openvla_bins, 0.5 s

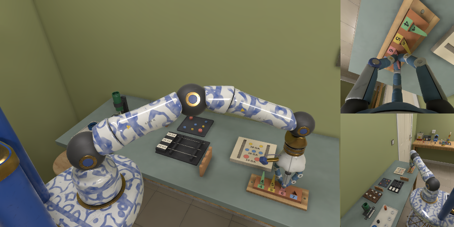R 397 240 859, 7 83 55, 47 -51 72, 0, tips 0 -6 146, 8 4 146, -8 5 146. Base. Camera 1589, -10 -82 -56

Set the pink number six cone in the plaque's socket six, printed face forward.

128 130 129 128 128 128 3 128 121 132 137 132 133 119 133 133 128 128 128
